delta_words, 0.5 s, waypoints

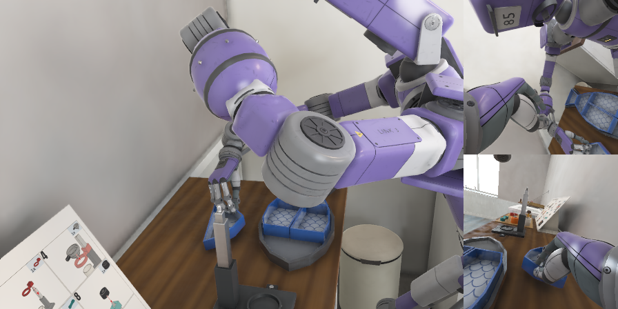R -44 563 962, 16 89 -44, -57 -28 -78, 0, tips 17 39 124, 23 57 126, 5 52 124, -13 50 122. L 9 245 855, -13 90 42, -68 22 -69, 16, tips 15 -31 125, 21 -63 125, 4 -62 125, -13 -63 121. Base. Camera 1417, -3 39 92, 100 8 0

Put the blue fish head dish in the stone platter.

R right 3 up 37 near 51 tipnear 1 cw 20 tipleft 1 close 1t501532483i497476488m500493496r501495498 L right 0 open 1t500500500m500500500r500501500 B500500500
